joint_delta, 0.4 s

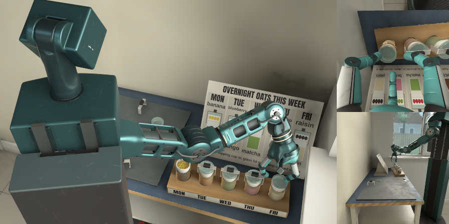R joints 75 53 52 -37 -89 -115, 171 -579 949, 0 0 -100, 82 58 0, 59, tips 0 -38 152, 33 19 153, -33 19 152. Torso joints 685. Base. Camera -588 -162 2012, 71 -5 -70, -9 -100 -2

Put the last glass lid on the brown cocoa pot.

R414426725484368419505t500497500i502501500m497501500 B500500500
